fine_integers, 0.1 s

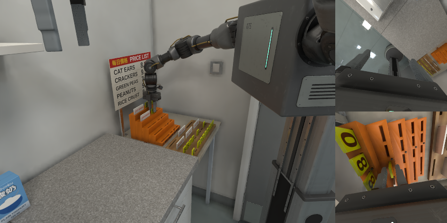R 479 -611 956, 0 0 -100, -87 49 0, 24. L 563 220 1422, 0 0 -100, 0 -100 0, 110. Base. Camera 405 584 1435, -2 -92 -38, -100 3 -2
47874,-61132,95580,-15905,27037,4,2377,56329,21977,142232,-31412,-9,14,11000,0,0,0

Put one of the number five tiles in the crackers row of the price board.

47890,-61147,96053,-15913,27049,-26,2377,56326,21998,142233,-31412,-16,8,11000,1,-1,0
